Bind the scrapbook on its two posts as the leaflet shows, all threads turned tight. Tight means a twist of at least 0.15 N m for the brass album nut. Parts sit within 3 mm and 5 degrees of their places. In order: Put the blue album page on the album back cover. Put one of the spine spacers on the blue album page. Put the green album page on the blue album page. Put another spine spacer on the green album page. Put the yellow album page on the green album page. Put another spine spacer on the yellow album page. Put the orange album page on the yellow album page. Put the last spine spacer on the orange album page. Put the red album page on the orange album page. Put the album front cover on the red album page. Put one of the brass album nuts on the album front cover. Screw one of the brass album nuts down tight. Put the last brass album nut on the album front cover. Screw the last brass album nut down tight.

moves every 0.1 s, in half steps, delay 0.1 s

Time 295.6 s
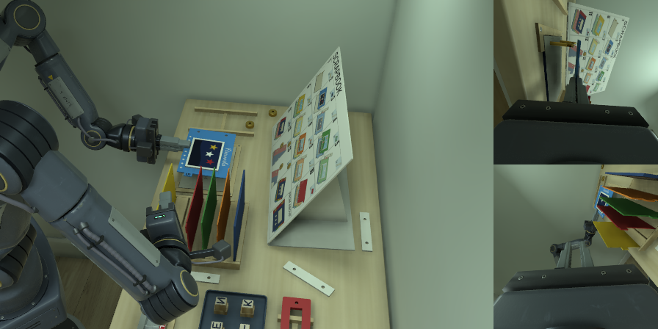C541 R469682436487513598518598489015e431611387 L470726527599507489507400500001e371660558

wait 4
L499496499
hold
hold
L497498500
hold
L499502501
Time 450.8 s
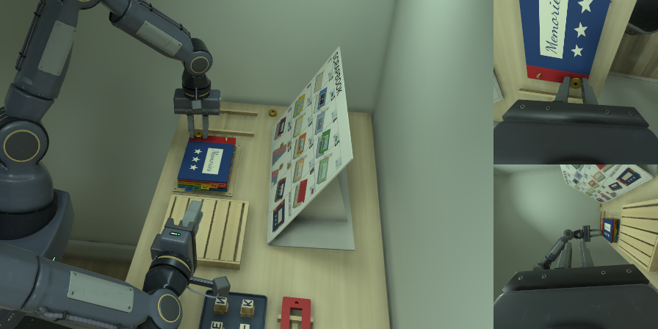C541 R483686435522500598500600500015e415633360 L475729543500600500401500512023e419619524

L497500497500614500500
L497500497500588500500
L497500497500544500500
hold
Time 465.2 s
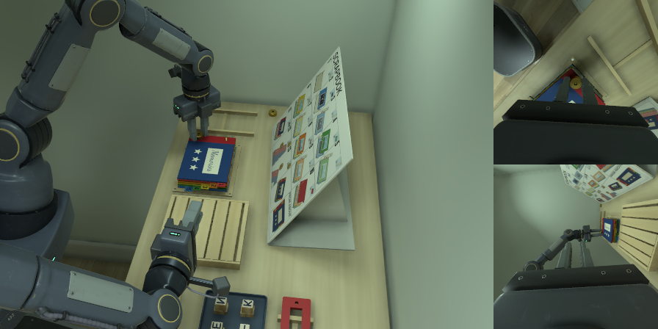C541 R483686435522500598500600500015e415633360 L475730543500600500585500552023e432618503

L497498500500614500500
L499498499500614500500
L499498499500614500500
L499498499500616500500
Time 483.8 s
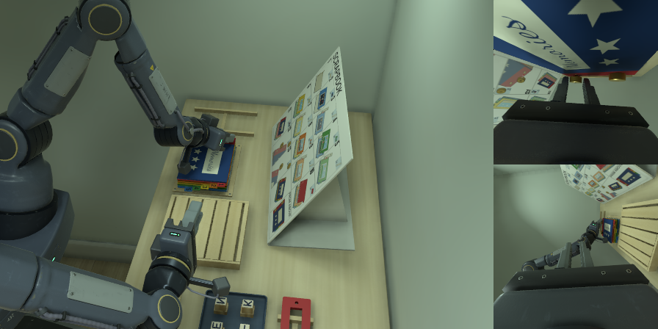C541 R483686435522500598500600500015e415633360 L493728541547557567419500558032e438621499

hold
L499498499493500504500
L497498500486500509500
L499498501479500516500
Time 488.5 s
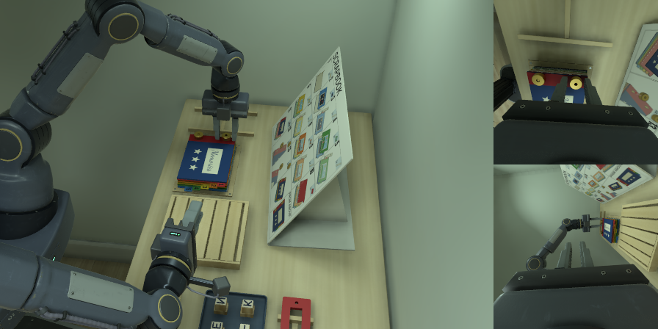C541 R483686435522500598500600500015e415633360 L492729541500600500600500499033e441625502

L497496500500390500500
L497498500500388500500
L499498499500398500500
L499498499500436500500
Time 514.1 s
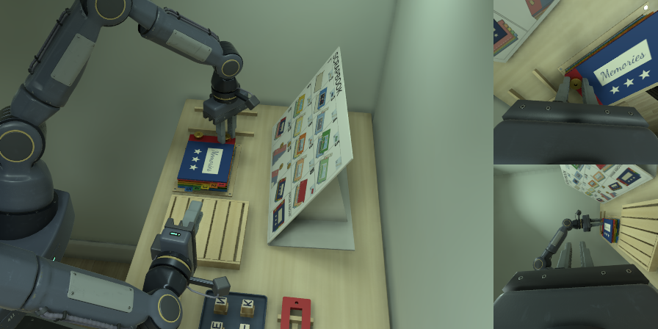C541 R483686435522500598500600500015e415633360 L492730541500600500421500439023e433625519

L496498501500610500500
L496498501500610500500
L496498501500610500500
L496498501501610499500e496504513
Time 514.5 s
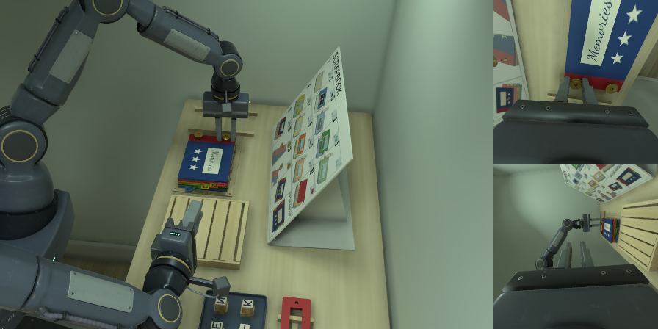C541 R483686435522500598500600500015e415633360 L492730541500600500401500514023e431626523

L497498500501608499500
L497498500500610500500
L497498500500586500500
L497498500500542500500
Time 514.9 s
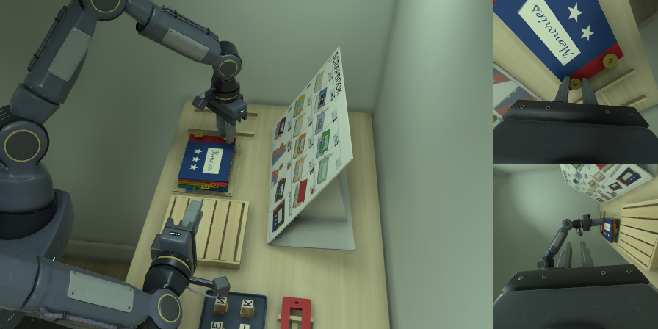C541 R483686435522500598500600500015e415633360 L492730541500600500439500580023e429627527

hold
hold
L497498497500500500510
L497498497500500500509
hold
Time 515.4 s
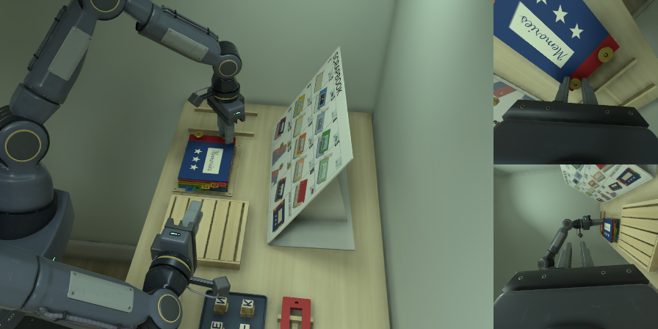C541 R483686435522500598500600500015e415633360 L492730541500600500448500586023e429627528

hold
L497498500500492500500
L497498500500456500500
L499498499500418500500
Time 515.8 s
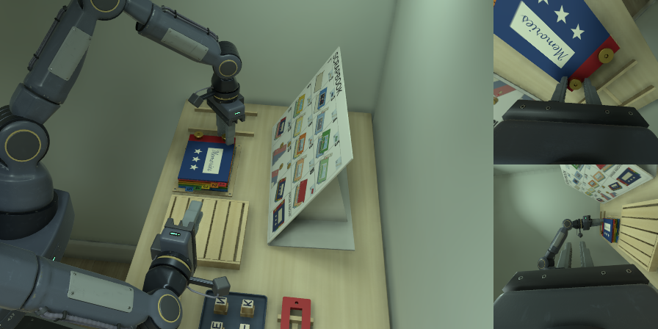C541 R483686435522500598500600500015e415633360 L492730541500600500443500582032e429627528

L500496497501398499500
L499496499501394499500
L497498500500390500500
L497498500500392500500
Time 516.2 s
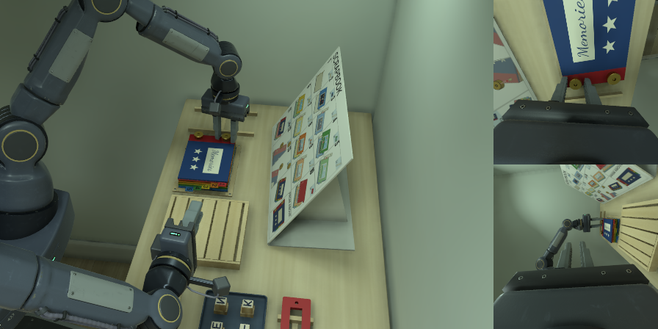C541 R483686435522500598500600500015e415633360 L492730541500600500403500524032e430626524

L499498499500392500500
L499498499500392500500
L499498499500392500500
L499498499500392500500
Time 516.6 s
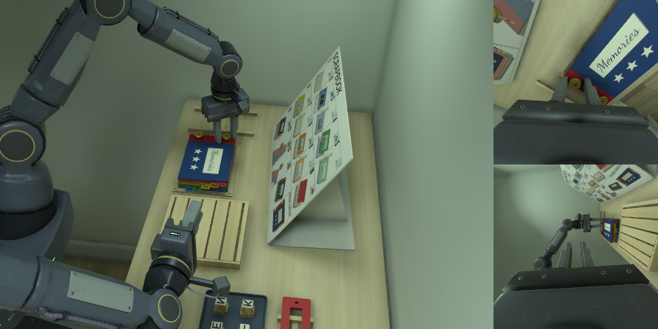C541 R483686435522500598500600500015e415633360 L492730541500600500415500448032e432625520

L499498499500392500500
L497498500500392500500
L497498500500394500500
L496498499500392500500
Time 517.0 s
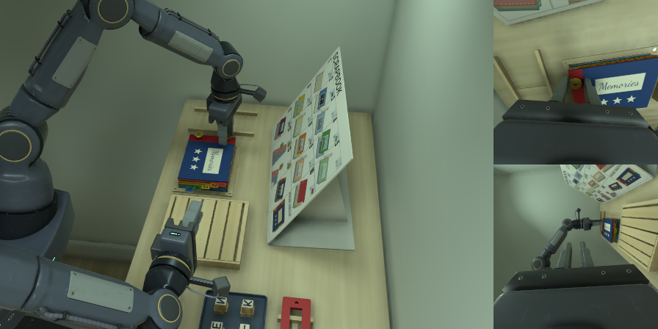C541 R483686435522500598500600500015e415633360 L492730541500600500475500403032e434624516

L499498499500390500500
L499496499500394500500
L499498499500392500500
L499498499500394500500
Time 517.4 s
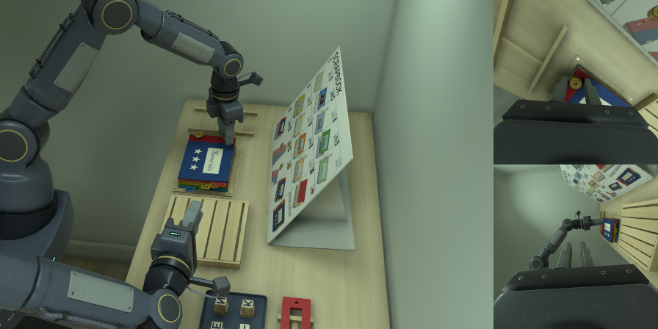C541 R483686435522500598500600500015e415633360 L492730541500600500551500414032e437624511

L499498499500392500500
L497496500500392500500
L496498499500392500500e519506466
L499498499500394500500
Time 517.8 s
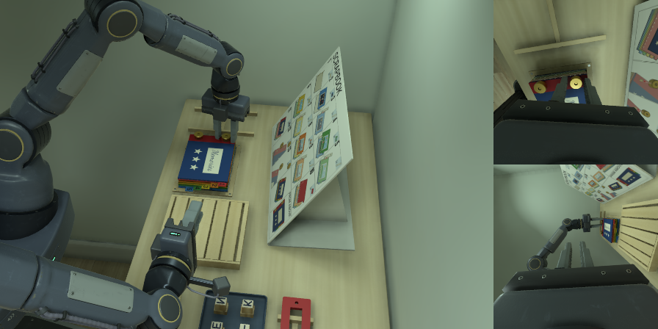C541 R483686435522500598500600500015e415633360 L492730541500600500597500475032e440625506

L499498499500392500500
L497498500500394500500
L496498499500390500500
L499498499500398500500
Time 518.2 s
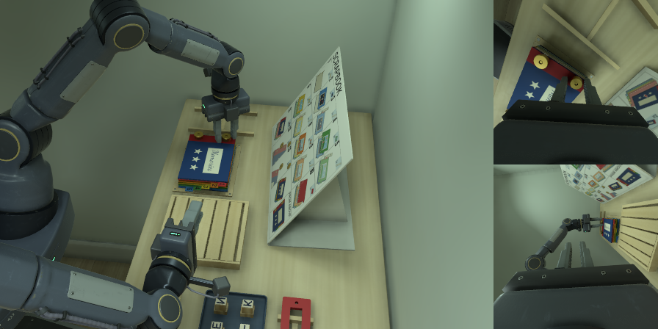C541 R483686435522500598500600500015e415633360 L492730541500600500586500550032e444626499

L499498499500436500500
L499498499501476499500
hold
hold
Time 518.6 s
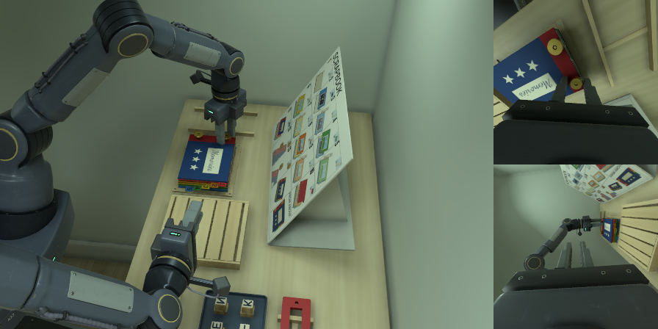C541 R483686435522500598500600500015e415633360 L492730541500600500561500580032e446627495

L497498500500502500468
hold
L497498500500500500500
hold
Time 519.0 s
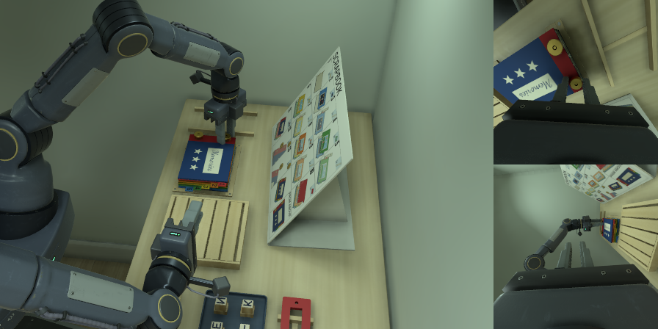C541 R483686435522500598500600500015e415633360 L492730541500600500561500579024e446627495

hold
hold
L499498499500508500500
L499498499500544500500
L499498499500582500500
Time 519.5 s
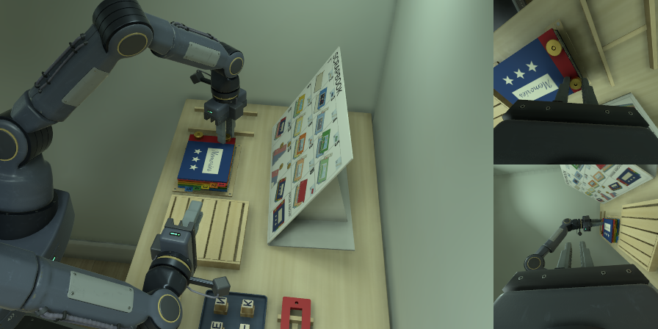C541 R483686435522500598500600500015e415633360 L492730541500600500565500576023e446627495

L499498499500602500500
L496498499500608500500
L496498499500608500500
L496498499500606500500
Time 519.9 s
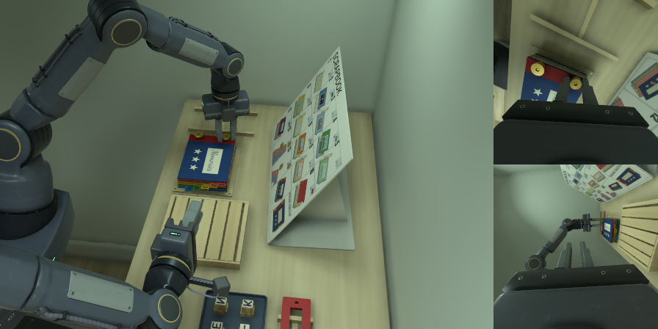C541 R483686435522500598500600500015e415633360 L492730541500600500599500513023e442625501

L496498499500608500500
L496498499500606500500
L496498499499608501500
L496498499499608501500
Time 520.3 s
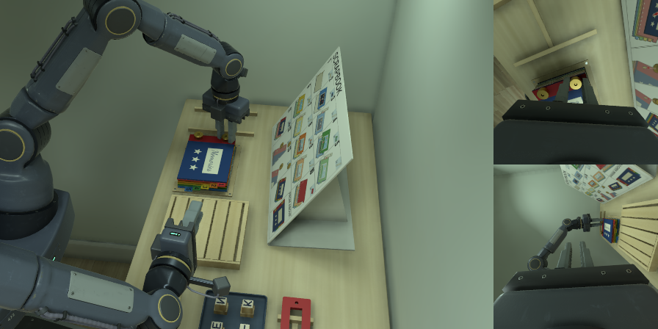C541 R483686435522500598500600500015e415633360 L492730541501600500580500440023e439624507

L496498499500608500500
L496498499500608500500
L496498499500608500500
L494498500500608500500
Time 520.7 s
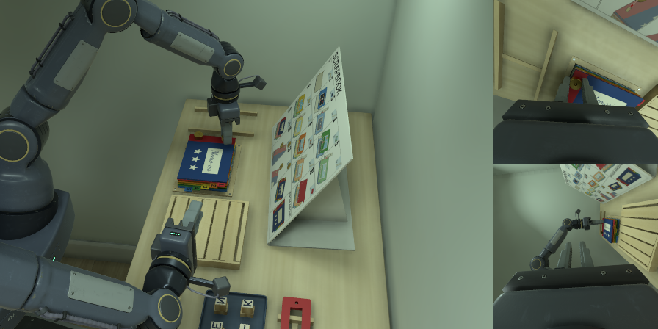C541 R483686435522500598500600500015e415633360 L492730541500600500514500401023e436624513

L494498500500608500500
L494498500500606500500
L494498500500606500500
L494498500500606500500
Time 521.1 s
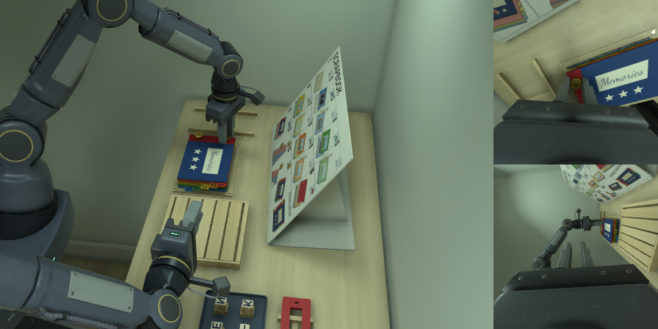C541 R483686435522500598500600500015e415633360 L492730541500600500440500420023e434624518

L496498501500608500500
L496498501500608500500
L496498501500608500500e496504513
L496498501501608499500
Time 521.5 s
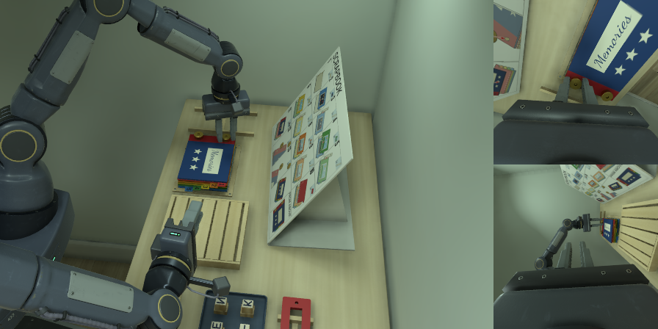C541 R483686435522500598500600500015e415633360 L492730541500600499401500485023e431625522

L496498499501606499500
L496498499500602500500
L496498499500566500500
L497498500500526500500
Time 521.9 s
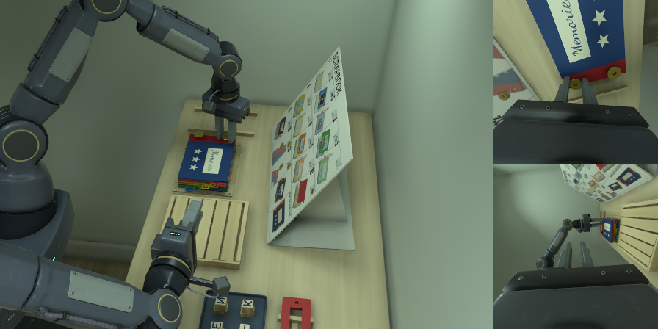C541 R483686435522500598500600500015e415633360 L492730541500600500416500555023e430626525

hold
hold
L497498500500538500500
L497498500500568500500
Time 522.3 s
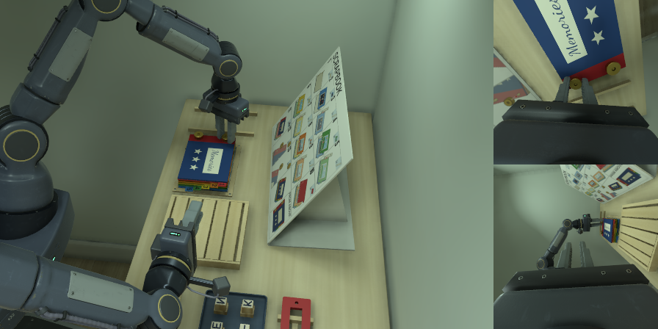C541 R483686435522500598500600500015e415633360 L492730541500600500420500560023e430626526

L497498500500554500500
L496498499501520499500
hold
L496498499500502500500
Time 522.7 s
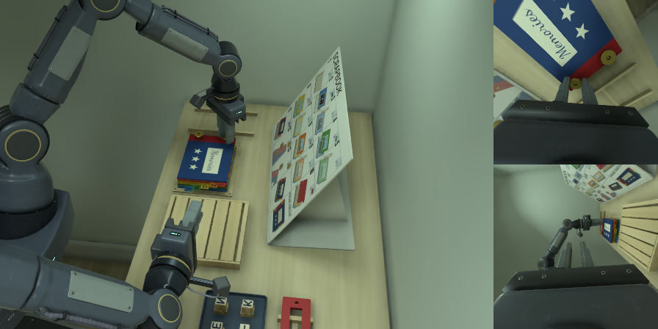C541 R483686435522500598500600500015e415633360 L492730541501600500442500581023e429627528

hold
hold
L496498499500504500500
L497498497500508500500
L496498499500508500500
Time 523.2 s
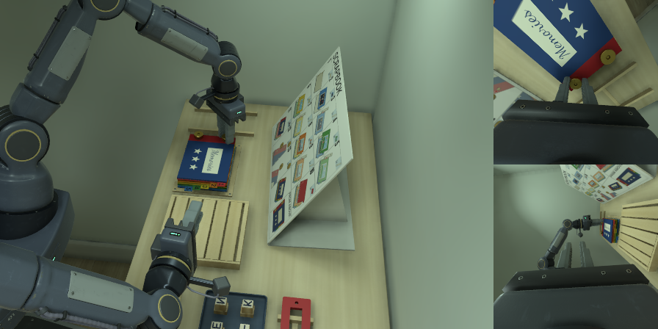C541 R483686435522500598500600500015e415633360 L492730541501600500443500582023e429627528

L496498499500508500500
hold
L499498499500504500500
hold
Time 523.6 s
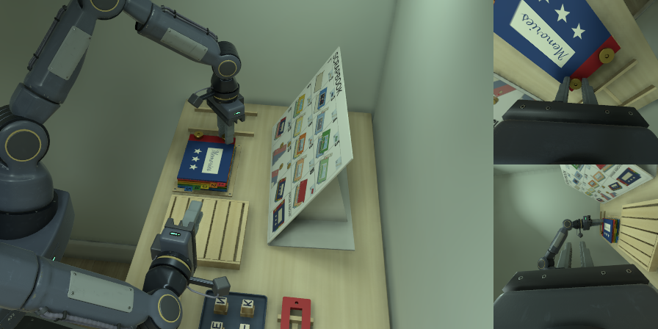C541 R483686435522500598500600500015e415633360 L492730541501600500447500585023e428627528

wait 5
L500498497
hold
hold
L499498499500500500500
L499498499500502500500
L499498499500506500500
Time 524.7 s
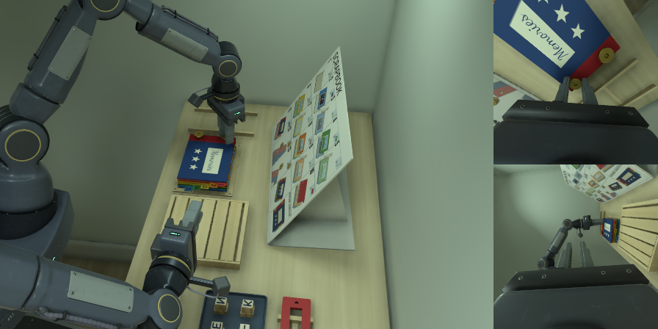C541 R483686435522500598500600500015e415633360 L492730541500600500448500585023e429627528

L497498497500508500500
L496498499500508500500
L496498499500506500500
L496498499500506500500
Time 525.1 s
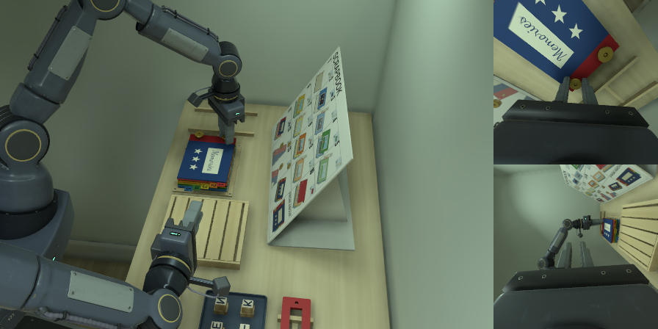C541 R483686435522500598500600500015e415633360 L492730541500600500451500587023e429627528

hold
hold
L499498499500502500513
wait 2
L499498499500500500500
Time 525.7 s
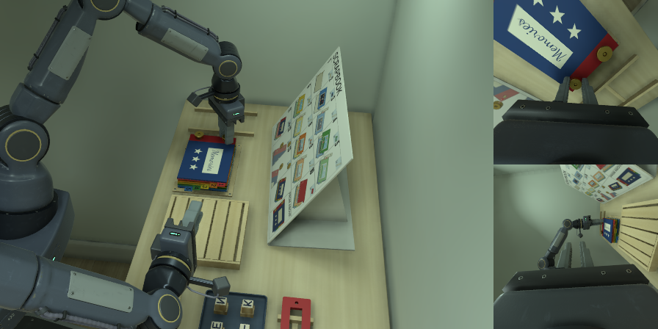C541 R483686435522500598500600500015e415633360 L492730541500600500453500588023e429627528

hold
hold
L497496500
L497484500500494500500
L496468499500486500500
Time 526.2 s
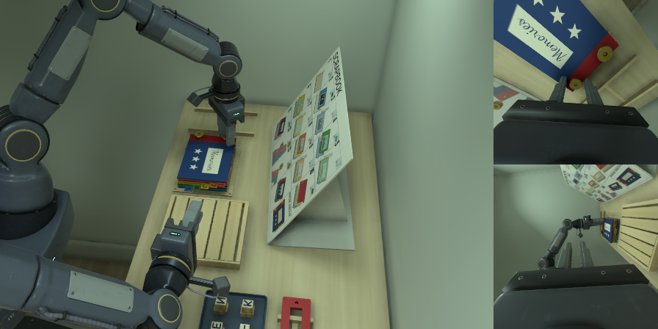C541 R483686435522500598500600500015e415633360 L492730541500600500453500588036e429627528

L484444499500486500500
L472426500500492500500
L455414504500502500500
L445412505500510500500
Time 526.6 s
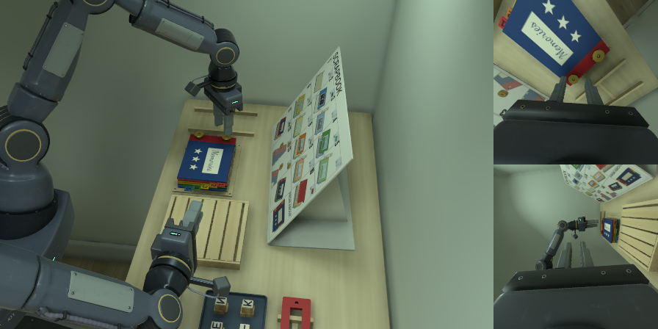C541 R483686435522500598500600500015e415633360 L490720541500600500446500584036e423622526

L439414505500512500500
L445422505500510500500
L458442504
L470462502
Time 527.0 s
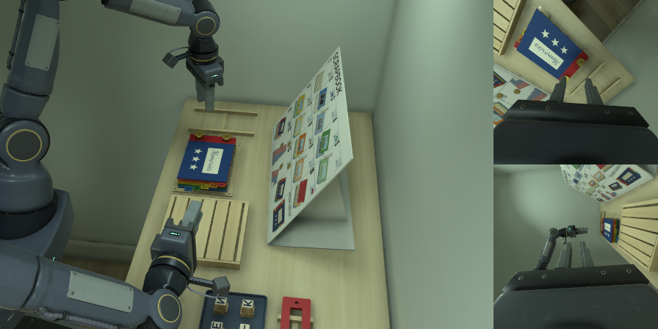C541 R483686435522500598500600500015e415633360 L479703542501600500452500588036e409613521

L483480500500502500500
hold
hold
hold
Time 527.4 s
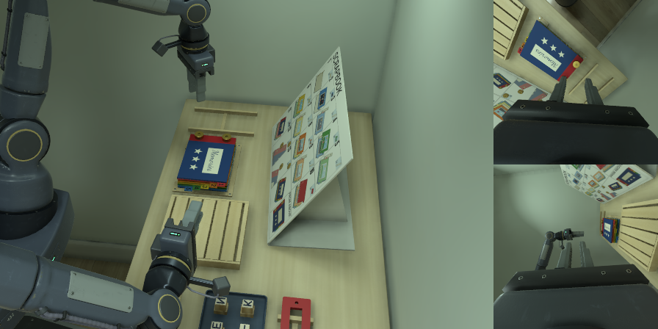C541 R483686435522500598500600500015e415633360 L475698542501600500453500589036e405611519

hold
hold
hold
hold
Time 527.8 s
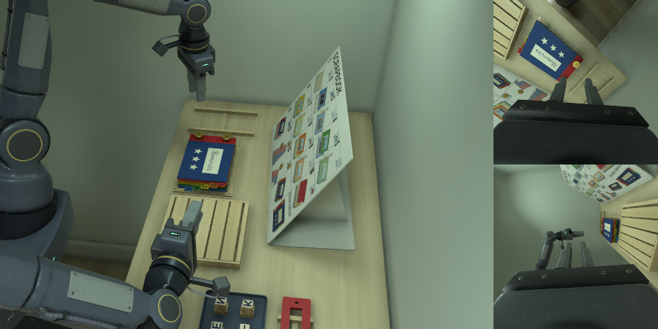C541 R483686435522500598500600500015e415633360 L475698542500600500453500588036e405611519

hold
hold
hold
hold
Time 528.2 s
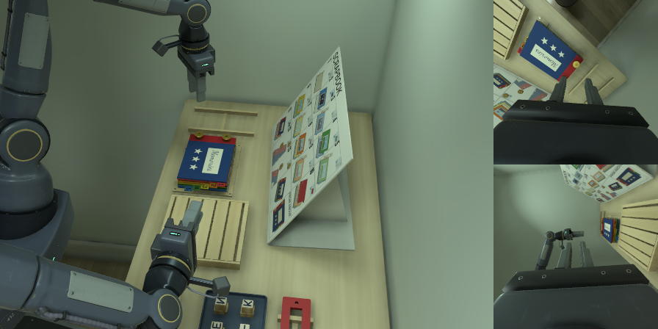C541 R483686435522500598500600500015e415633360 L475698542500600500453500588036e405611519

done
